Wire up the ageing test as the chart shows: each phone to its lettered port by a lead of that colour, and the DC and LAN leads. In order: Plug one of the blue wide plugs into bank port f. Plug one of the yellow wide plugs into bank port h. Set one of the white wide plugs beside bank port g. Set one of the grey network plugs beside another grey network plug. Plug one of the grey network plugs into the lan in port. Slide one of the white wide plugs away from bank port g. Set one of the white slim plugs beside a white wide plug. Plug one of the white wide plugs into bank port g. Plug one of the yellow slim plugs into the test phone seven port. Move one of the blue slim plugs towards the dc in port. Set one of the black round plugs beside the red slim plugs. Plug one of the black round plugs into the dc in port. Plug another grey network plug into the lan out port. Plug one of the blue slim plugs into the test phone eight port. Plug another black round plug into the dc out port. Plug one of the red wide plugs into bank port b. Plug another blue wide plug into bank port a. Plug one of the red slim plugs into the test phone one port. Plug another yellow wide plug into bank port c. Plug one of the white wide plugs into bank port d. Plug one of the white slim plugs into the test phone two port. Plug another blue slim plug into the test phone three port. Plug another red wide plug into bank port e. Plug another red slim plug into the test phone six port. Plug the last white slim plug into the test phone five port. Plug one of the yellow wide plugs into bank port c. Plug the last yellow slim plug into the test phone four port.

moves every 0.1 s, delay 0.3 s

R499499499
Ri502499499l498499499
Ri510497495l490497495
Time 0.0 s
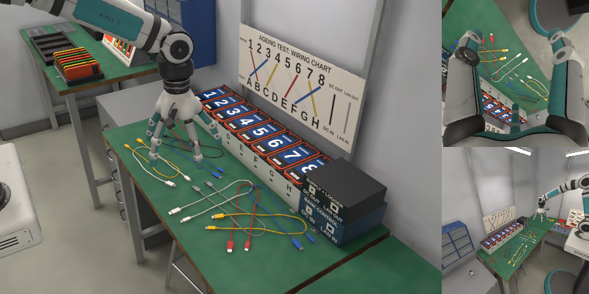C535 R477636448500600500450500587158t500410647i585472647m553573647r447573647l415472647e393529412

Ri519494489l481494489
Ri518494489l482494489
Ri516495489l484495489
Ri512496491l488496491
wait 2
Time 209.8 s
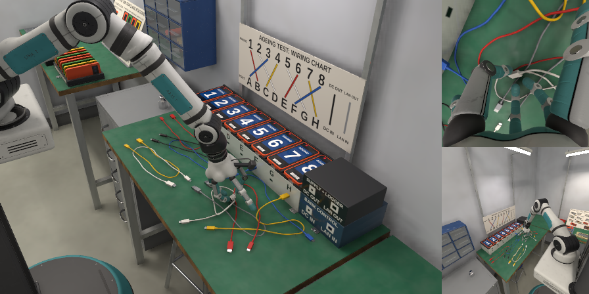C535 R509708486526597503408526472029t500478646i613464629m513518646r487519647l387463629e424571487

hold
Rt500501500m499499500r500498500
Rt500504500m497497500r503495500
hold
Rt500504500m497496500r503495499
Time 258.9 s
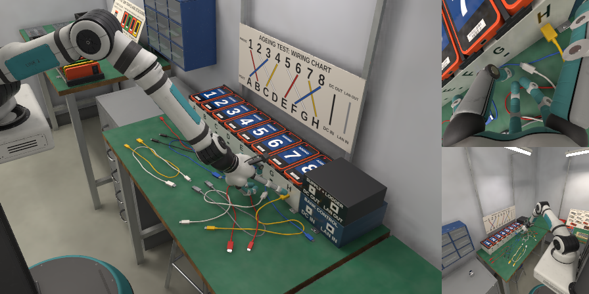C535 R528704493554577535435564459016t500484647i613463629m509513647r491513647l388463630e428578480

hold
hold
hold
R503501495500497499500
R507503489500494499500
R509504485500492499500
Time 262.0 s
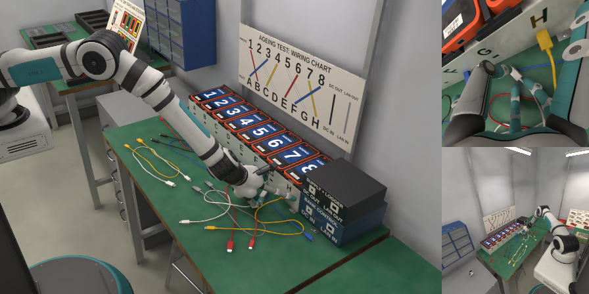C535 R532709489548576543443564449030t500477646i613463629m514518646r486518646l388463630e431589475

R498501499t500496502i505498496m502503502r498503502l495498496
R498501499t500499502m500501502r500501502
R498502499t500501502m499500502
Rm499499502r502500502
R497503499t500504501i501500499m498499502r503500502
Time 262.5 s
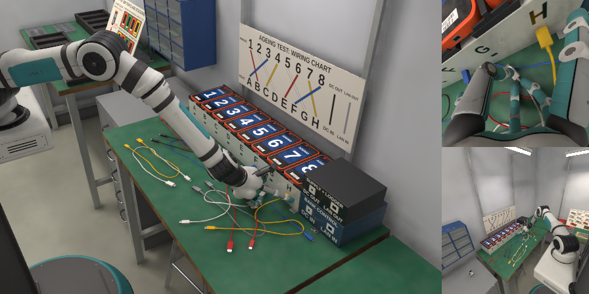C535 R532710489548577543443564449019t500483644i606465635m511514644r489514644l394466635e431590475

R497503499t500504500m498498501r503499501
R498503499t500505500m497498501r504499501
R498503499t500505500m497499501r504499501
R498503500t500501500m499502501r502503501
Rt500504498i501500499m497499499r504500499l500500499
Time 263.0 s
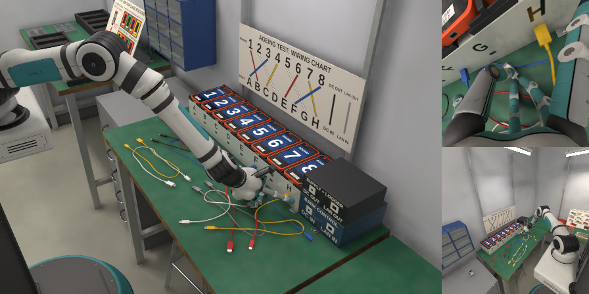C535 R531711488548577543443564449014t500484647i612463630m510510646r489510646l389464630e431590475

Rt500507496i498501502m495497498r505498498l503501503
R499501500t500506497i494502505m496499499r504500499l506502505
Rt500505498i493502505m497498499r504499499l506502505
Rt500504498i493502505m497498498l506502505
Ri494502504r505499498l506502505
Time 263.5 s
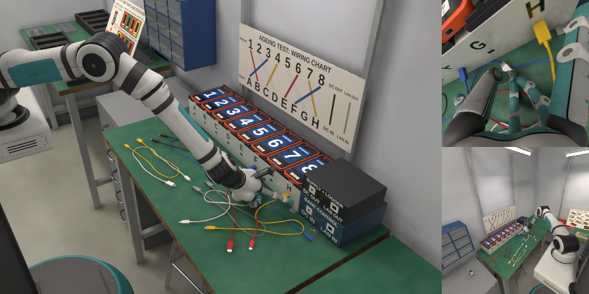C535 R530712488548577543443564449001t500492645i610464632m506505645r492505645l391464633e431590474

Rt500504498i494502504m496498498l504501503
Rt500498502i511496491m500503502r501504502l490497491
Rt500501502m497500503r503501502
Rt500503502m497499504
Rt500505500m496497502r505499502
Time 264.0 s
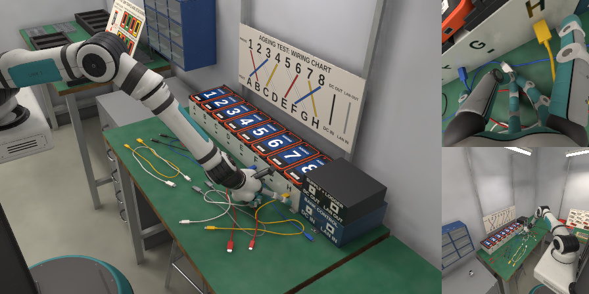C535 R530712488548577543443564449000t500493645i600468639m506505645r493505645l398467639e431590474

R499499501t500507500m496496500r506497502
R499496501t500509498i501500499m496497499r507496500
R500493500r506496499
R500490500t500509496m496497498r504497498
R499487500t500513494i497501503m493494496r507494496l503501503
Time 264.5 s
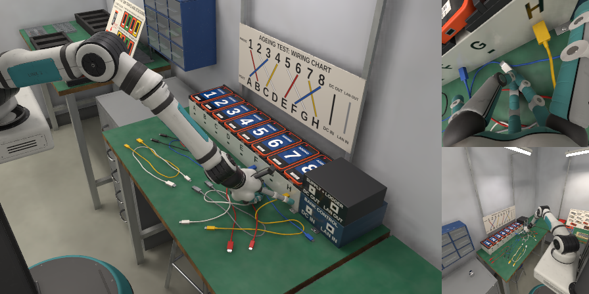C535 R530711488548576543443564449000t500491650i612463630m504503649r494504649l387464629e431590474

R498487500t500516492i494502505m492492494r509492494l506502505
R498492500i494502505l506502505
Ri494502505l506502505
Rt500503497i494502505m496498499r504498499l506502504
Rt500502497i498501502l502500502
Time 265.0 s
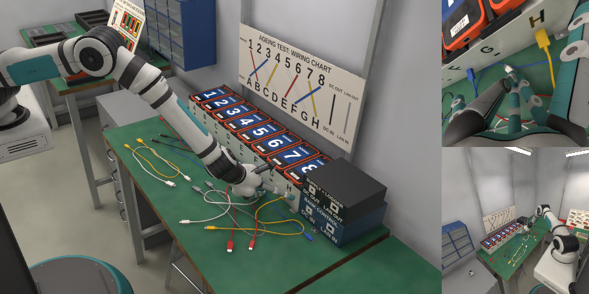C535 R531707488548576543443564449000t500494650i610464631m506504650r494504651l390464631e430586475

Rt500502497i503499497l497499498
Rt500503497i506498495l494498495
Rt500504497i506498495m495497498r504497498l495498496
Rt500505497r505496497
Rt500506497i501500499m495496497l499500500
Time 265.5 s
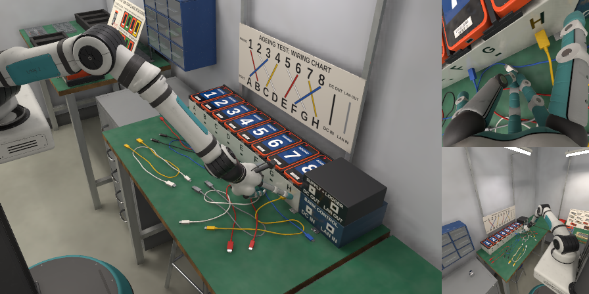C535 R530706488548577543443564449000t500493649i604466637m506505651r494505651l395466636e430586475

Ri499501501r505496497
Ri498501502
Ri498501502
Rl501500501
Ri500499500
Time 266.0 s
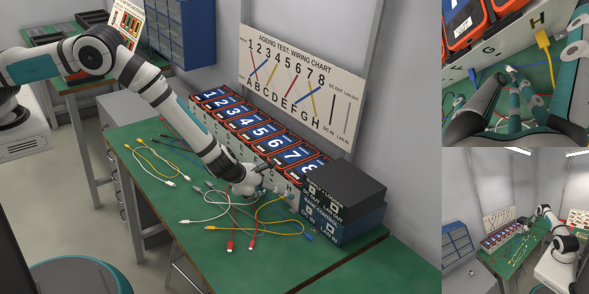C535 R530706488548577543443564449000t500493648i610464632m506504650r494505650l390464632e430586475

Ri500500499
Ri501500499l500500499
Ri500500499
Ri499500501
R499498501
hold
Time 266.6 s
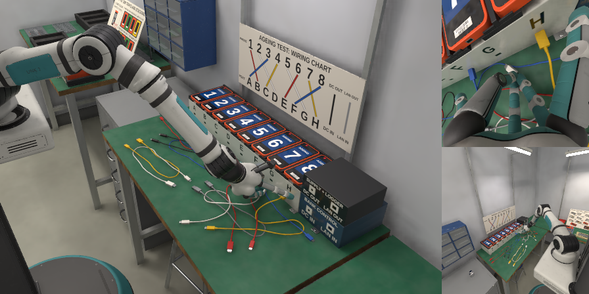C535 R530706488548577543443564449000t500493648i608465633m506504650r494505650l392465634e430586475

Rr504496497
R499499500t500505497
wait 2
Ri499500500l496499497
Ri499501501
Ri498501501l497499498
hold
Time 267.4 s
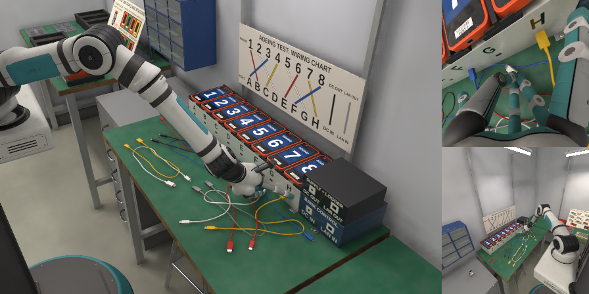C535 R531706488548577543443564449000t500494648i607465634m506504650r493505650l395466636e430586475

hold
Ri500500501l501500500
Rl501500501
Ri499500501l502501502
Ri501499499l503501502
Ri503499498l500500499
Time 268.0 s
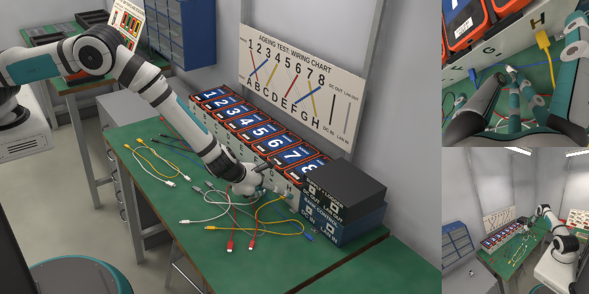C535 R531706488548577543443564449000t500494648i605466636m506504650r493505650l392465634e430586475

Ri501500499l499500499
Ri501500499l501500500
hold
hold
hold
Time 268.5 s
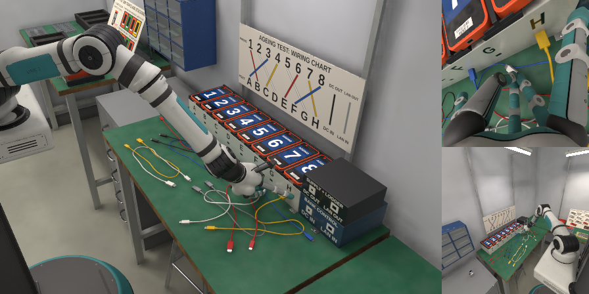C535 R531706488548577543443564449000t500494648i606465635m506504650r493505650l394466635e430586475

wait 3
Rt500504497i503499498
R499498500t500501498m497499498r503498498l497499499
R499497500t500500498i504499497m499501498r502499497l493498495
Rt500496499i505498495m502505497r497506499l492498494
R499497500t500499500i505498495m502506500r500502497
Rt500496500m501506498r499504498
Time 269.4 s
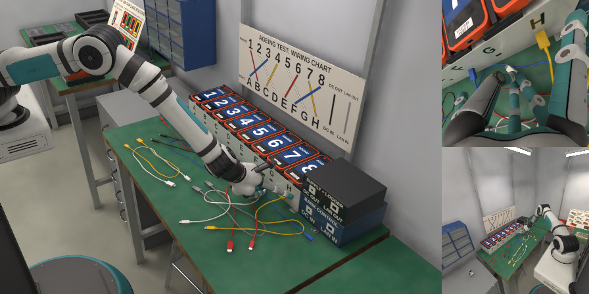C535 R531706488548577543443564449000t500493647i606466636m506504650r493504650l395466635e430586475

R498497500t500499501i505498495m500502499r500501499l497499497
Rt500496500m501503499r498504500
R499497500t500498500m501501500r499502500
Rt500495500i502500498m502504500r498505500
R499497501t500498500i502500498m500501500r500502500
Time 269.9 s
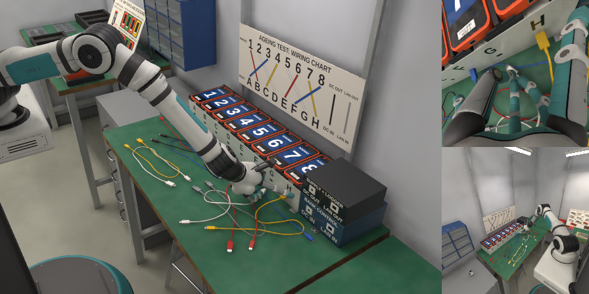C535 R530705488548577543443564449007t500489647i608465633m508510647r492508647l388464631e430585475

R499497501t500496500m502503500r499504500
Rt500499500i502499498m501501500r500502500
R499498500t500496500i503499497m503504500r497504500
Rt500493500m504506500r496506500
Rt500492500m504506500r495506500
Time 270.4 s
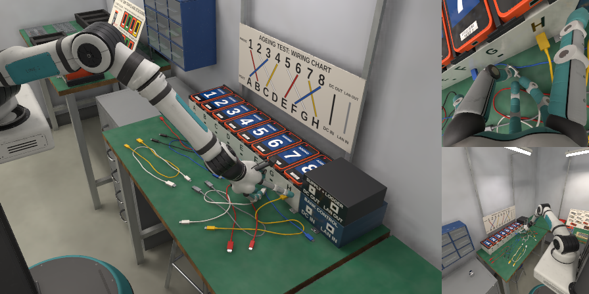C535 R531704488548577543443564449016t500484647i607465635m509513647r491513647l388464630e429584475

Rt500495500
hold
hold
hold
hold
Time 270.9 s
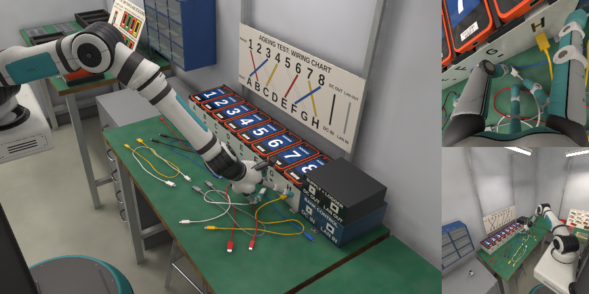C535 R531704488548577543443564449032t500476647i606466636m514519647r486520647l388464630e429584475

hold
R501501502501505499500
R503504504502510498500
R503507505501510498500
R502508503501507498500
R501508502500504499500
R499507503
R498503506
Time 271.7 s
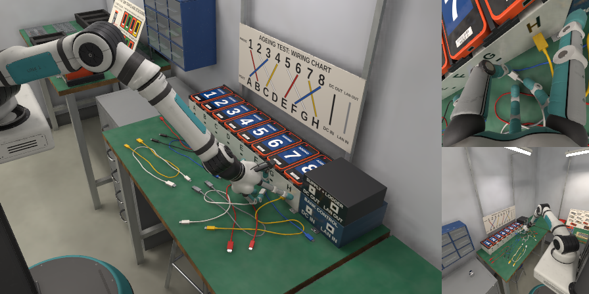C535 R532706489554575539439566456033t500476647i606466636m514520647r485520647l388464630e430585476

R496500507
R495500509m500501500
R495499509
R495499508m500502500
R495499506r498502501
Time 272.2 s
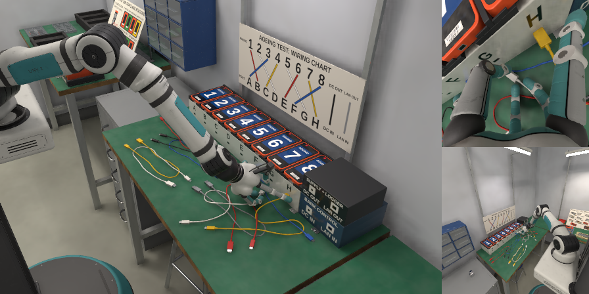C535 R532709491556575537438567459031t500476647i606466636m514519647r487519646l388464630e431586478

R495499505
R495500505
R495500506r498502501
R494499506
R495498504m500502501r497503502
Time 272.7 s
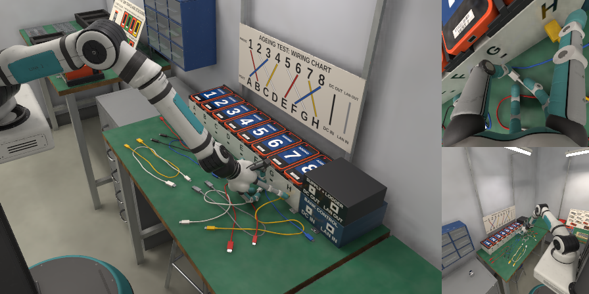C535 R530709494556574537438567459032t500476647i606466636m515519646r487519646l388464630e430584480

R496497502
R499493499m499502501
R501489497499500501500m499500500
R502487496499500502500m500499500r500500499
R501488497499500502500r501499499
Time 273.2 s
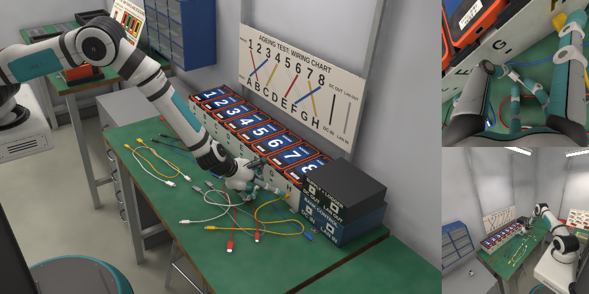C535 R528709497556575537438567458033t500476647i606466636m515520647r486520647l388464630e430583481

R500492498r501498499
hold
hold
hold
hold
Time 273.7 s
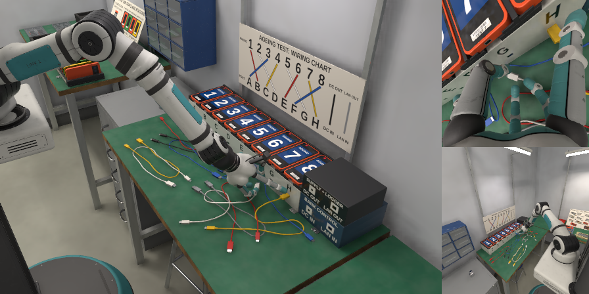C535 R529704495554576536437565458034t500476647i606466636m514520647r485521647l388464630e428579481

hold
R498499502t500502500i507498493m499498500r502499500
R497499505501501499500t500503499i507498494m498497499r502498499l499499499
R496500506501501498500t500501500i507498494m499498500r501499500
R495500506501501498500t500503500m497496500r502497500
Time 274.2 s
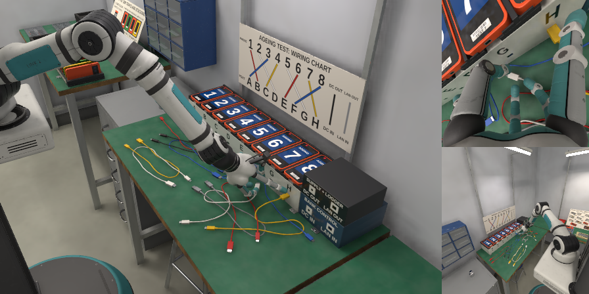C535 R529704495554576536436565458033t500476647i606466636m514520647r485520647l388464630e428579481

R494500506501501498500t500504500m497496500r503496500l499500499
R495500506501501498500t500505500m496495500r503496500
R495500506501501498500t500505500r503496500
R495500507501501498500t500504500m497496500r503496500
R495500507t500505500m497496499r503496500
